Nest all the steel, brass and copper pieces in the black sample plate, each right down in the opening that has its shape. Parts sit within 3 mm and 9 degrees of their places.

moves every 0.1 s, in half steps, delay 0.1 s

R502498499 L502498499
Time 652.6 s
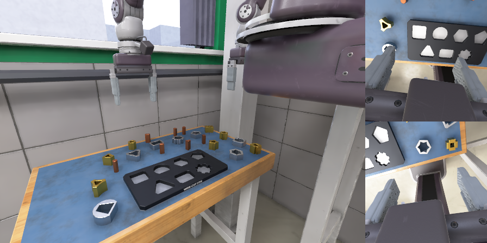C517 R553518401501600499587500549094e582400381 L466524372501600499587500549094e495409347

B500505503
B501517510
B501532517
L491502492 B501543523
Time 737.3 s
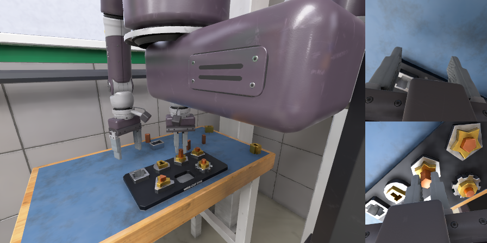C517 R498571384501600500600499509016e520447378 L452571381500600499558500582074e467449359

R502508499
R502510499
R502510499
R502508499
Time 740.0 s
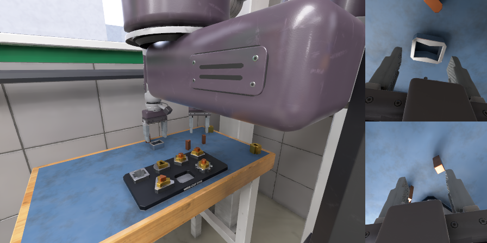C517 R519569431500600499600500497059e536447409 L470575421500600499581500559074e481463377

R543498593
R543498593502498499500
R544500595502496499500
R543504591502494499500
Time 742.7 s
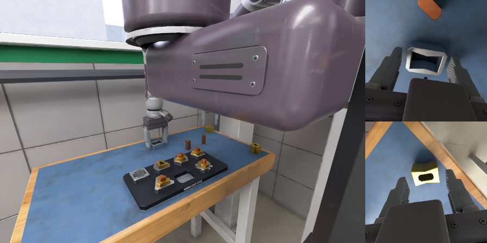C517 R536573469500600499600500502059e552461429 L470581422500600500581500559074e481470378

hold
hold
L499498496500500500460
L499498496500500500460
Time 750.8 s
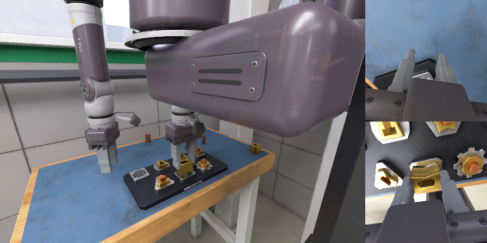C517 R501570362502600500582498557043e518445363 L446570358501600500498500600035e453444352

hold
R504498501 L504498501
L505498503
hold
hold
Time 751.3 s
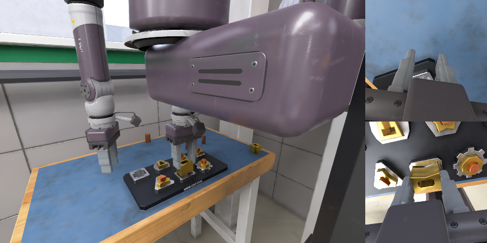C517 R502570362502600500582498557043e518445363 L446571359501600500498500600035e453444353

hold
R502500499
R502502499498502501500
R504504501
R504506501
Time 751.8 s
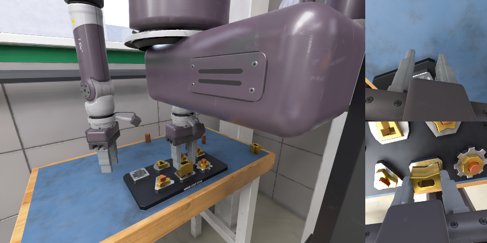C517 R501571362502600499583499556043e518445363 L446571359501600500498500600035e453444353

R504508499
R502508499
R502508499
R502508499
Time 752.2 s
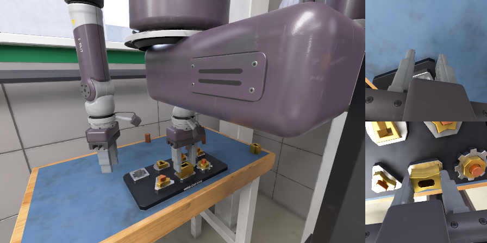C517 R502573362502600499583499556043e518447363 L446570359501600500498500600035e453444353

R502508499
R502508499
R502508499
R502508499
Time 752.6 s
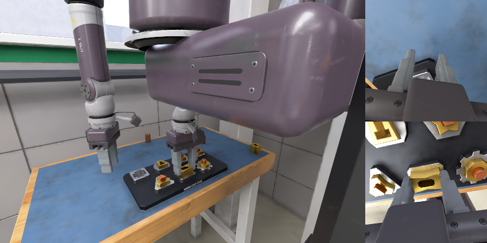C517 R502576362502600499583499556043e517450363 L446571359501600500498500600035e453444353

R502508499
R502506499
hold
hold
R502500499500500500513 L502498499
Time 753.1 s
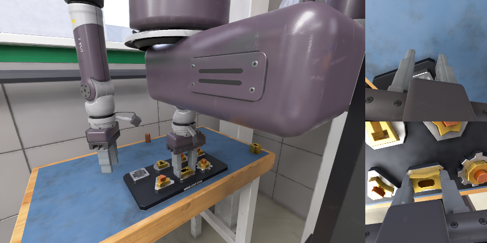C517 R502577362501600499583499556043e516452363 L446570359501600500498500600035e453444353

hold
hold
hold
R506492500498498501500
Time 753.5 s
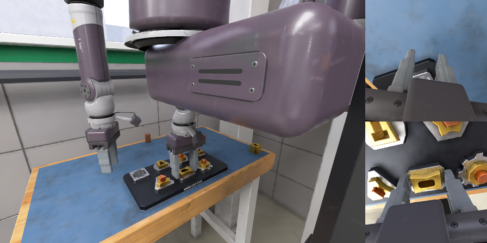C517 R502577362502600499583499556056e516452363 L446571359501600500498500600035e453444353

R511474503496494501500
R528464514496490501500 L508494504500502500500
R560468535498482501500 L520486515502508499500
R586480552502478499497 L535480531503516497500
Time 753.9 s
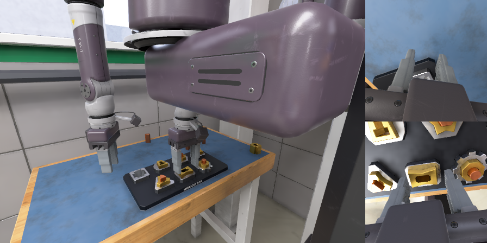C517 R504573363501600497580501560056e520448365 L446570359501600500498500600035e453443353

R597492559506480500500 L553482546503526495500
R600498560506484500500 L563490557503534495500
R600500560506490498500 L567496564503536497500
R601502557 L570496565503536497500
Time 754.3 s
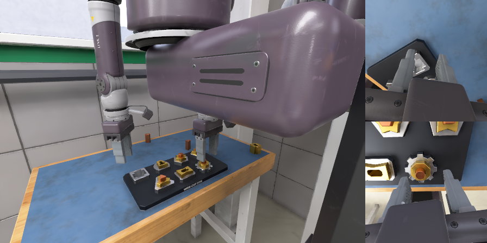C517 R523570375501600499571500571053e533444374 L456567368503600501516498599035e463442356

R600502555501504497500 L572498565501536497500
R598500556500514500500 L575498568499536498500
R597500557500522500500e546508613 L576498572502534499500e532502525
R597500557500526500500e519506572 L579498575502534499500e564510536
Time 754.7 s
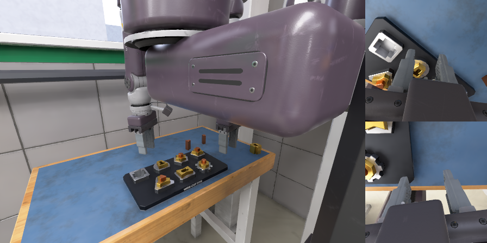C517 R543570388501600499572500569053e541443391 L471567382505600500541498591035e475442365

R596502555502530499500 L579498575499532504500e570512540
R597502557501530502500e620506585 L579498573500530506500e540508520
R595504553501526497500 L579498573502528506500e566520529
R580508545503520495500 L579502573499526504500e564520534
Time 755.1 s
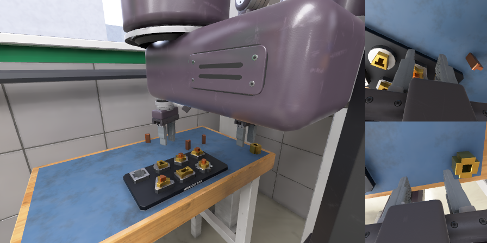C517 R563571400499600498585502553053e561444412 L487567398502600499562499579035e490445373

R552514531 L576506570501522502500
R526514517502502499500 L564510559502518499500
R511506507 L540516537502512499500
R502500499 L521516518501506497500
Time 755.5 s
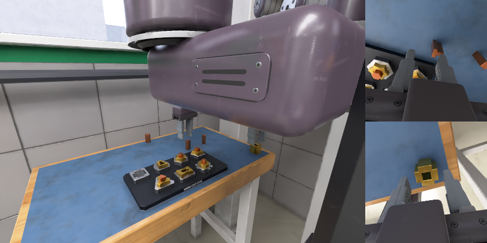C517 R576573408499600499589501545053e576446416 L503569413499600499574501567035e502451379

L508508506
hold
hold
hold
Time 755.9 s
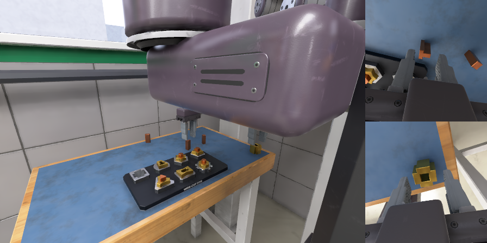C517 R576574408500600499589501545053e576447416 L506571416500600499576500565035e503454380

hold
hold
R497498497 L497500497
hold
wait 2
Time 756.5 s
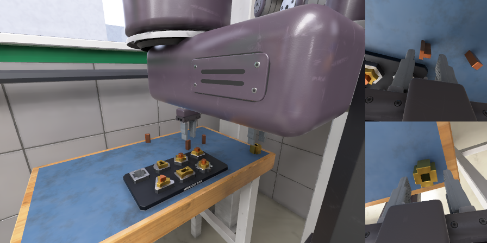C517 R576574408500600499589501545053e576447416 L505571416500600499576500565035e503454380

L499508496501500502500
L499518496
L499520496
L499516498500500500492
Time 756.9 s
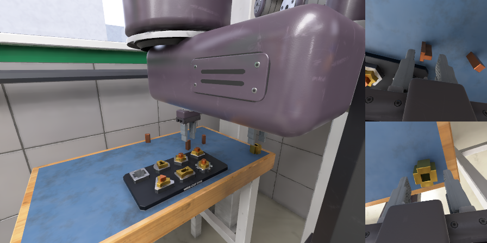C517 R576574408500600499589501545053e576447416 L505573416499600499576501565035e503456380

hold
L501502497
hold
L499498496502500499473
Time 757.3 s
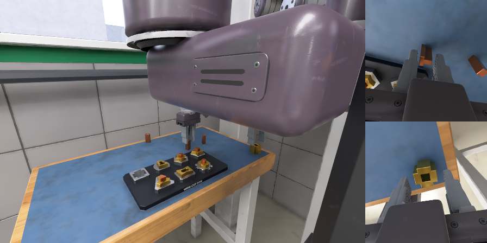C517 R576574408500600499589501545053e576447416 L505576416499600499576501565027e503458381

hold
L499498498500500500500
hold
L499494498500498500500
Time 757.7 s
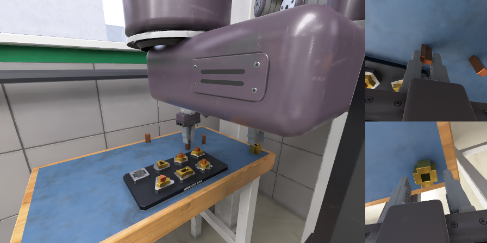C517 R576574408500600499589501545053e576447416 L505576416500600500576501565018e503458381

L498478494500488500500
L494460489500476500500
L483448468500456500500
L472448446500436500500
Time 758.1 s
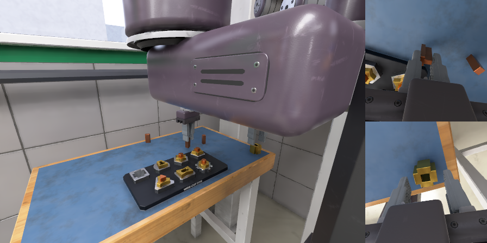C517 R576574408500600499589501545053e576447416 L505572415500600500570501572018e503454380

L463464432500428500500
L459480425498426501500
L456492424499426504500
L454498425500426506500
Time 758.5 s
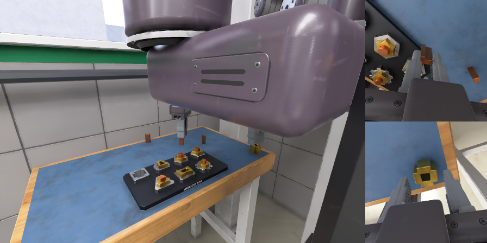C517 R576574408500600499589501545053e576447416 L498564402500600500526500597018e498442374

L456500424500426506500
L455500422501428504500
L455500420503436501500
L457502421501446497500
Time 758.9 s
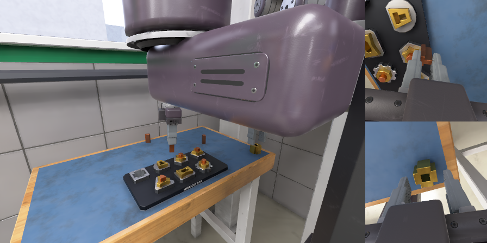C517 R576574408500600499589501545053e576447416 L487564384496600500466499594018e490439365

L469504439501460496500
L481504462501476496500
L490502482499490498500
hold
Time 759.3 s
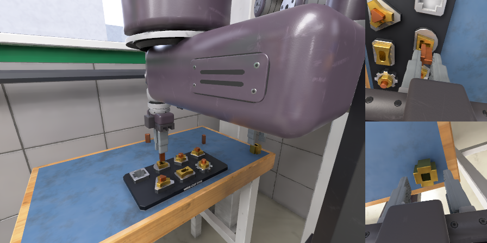C517 R575574408500600499589501545053e576447417 L481565373499600500444500583018e485438363

hold
hold
hold
R499502498 L501502497
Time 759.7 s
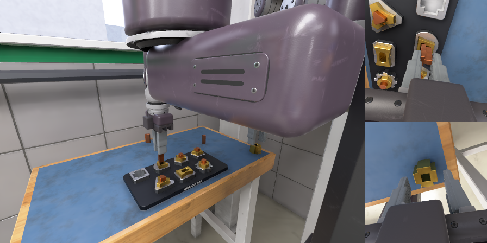C517 R576574408500600499589501545053e576447416 L481565373499600499443500582018e484438363

R499504498499502498500 L504504499502498499500
R499504496 L504506499
R499504496500500500500 L501508497
L499510498
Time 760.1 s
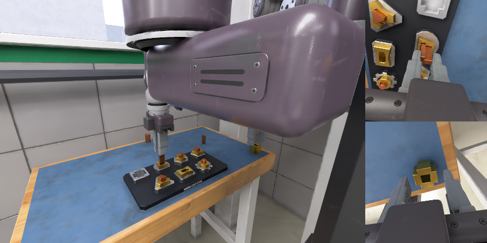C517 R575575408500600499590500545053e575448417 L482566373500600500442500581018e485439363

R501502497 L499510498
R501504497 L499510498
L499510498
R499502498 L501510497
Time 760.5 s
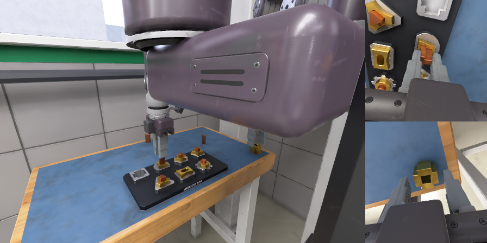C517 R575576408500600499589500545053e576449417 L482568373500600500442500581018e484442363

R499504498 L501508497
L499508498
R501502497 L499510498
R499504498 L499510498
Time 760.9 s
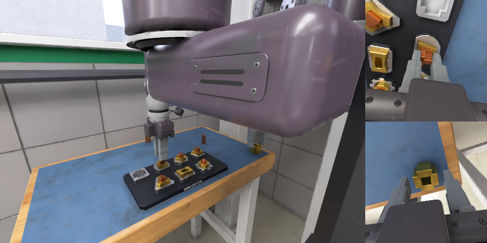C517 R575577408500600499589500545053e576450417 L482571373500600500442500581018e484444363

R499504498 L499510498
R499502498 L499510498
R501502497 L501508497
R499502498 L501508497
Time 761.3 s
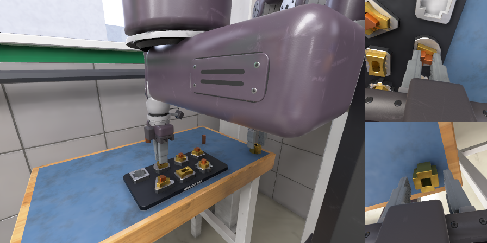C517 R575578408500600499589500545053e576451417 L482573373500600500442500581018e484447363

R499502498
L499500498
R501498497
hold
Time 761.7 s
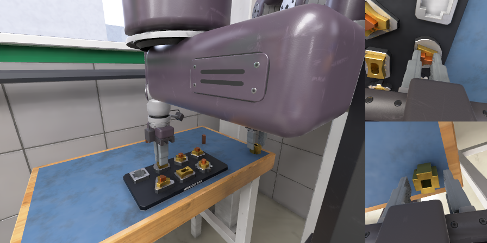C517 R575578408500600499589500545053e576452418 L482575373500600500442500581018e484448363

R499498498500500500460 L499500498500500500513
R499498498500500500460
R499498498500500500460
R499498498500500500490
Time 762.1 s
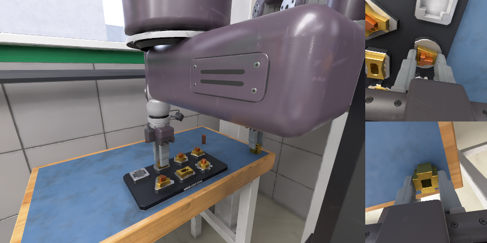C517 R575578408500600499589500545037e576451418 L482575373500600500442500581031e484448363

R499496498500500500490 L499496498500502500500
R497478497501504502490 L496482493500508500500
R492454494501508502500 L491466484500516500500
R468436485501502502500 L474466458500530500500
R444432472501494502500 L457478432500542500500
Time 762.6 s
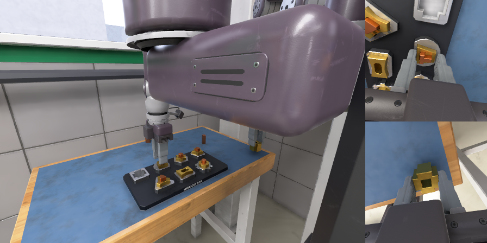C517 R575574408499600499591501542037e575447416 L481571372500600500447500585031e484445362

R455454477e451458472 L463490445500532500500
R480482490e486484477
R495496497498498501500 L496498495498504501497
R466496486498484501500 L481498468498516501500
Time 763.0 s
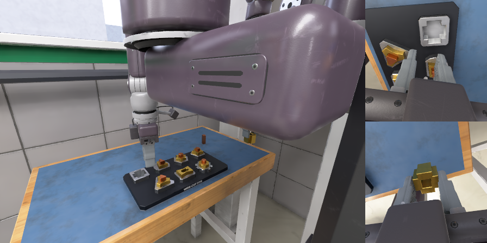C517 R566564403499600500590501544037e566437411 L474568362500600501466500594031e478442354

R422492469498470501500 L455498433500534500500
R396492454499466503500 L438500413500540500500
R393494449499466503500 L437500409500538500500
R396498452499470503500 L439500411499536503500
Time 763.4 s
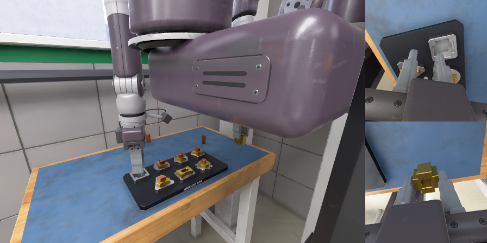C517 R553564399500600498581501559037e550436404 L467568351501600500486500599028e471441345

R401500455499474503500e421500433 L444498413499534503500
R400498457499476503500e431500432 L445500415499532503500
R398498458502478499500 L447502421496532501500
R399498455504480499500 L459506440496526501500
